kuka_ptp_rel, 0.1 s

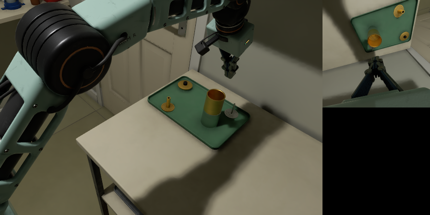R joints 13 35 13 59 -7 62 -2, 727 -54 209, 41 0 -91, 0 100 0, 0. Torso joints 224. Base. Camera 141 -326 629, 54 49 -69, 71 -70 5

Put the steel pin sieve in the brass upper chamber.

PTP_REL {A1 -0.04, A2 1.29, A3 -0.14, A4 -0.61, A5 -0.10, A6 -0.71, A7 -0.15}
GRIP(27.0)
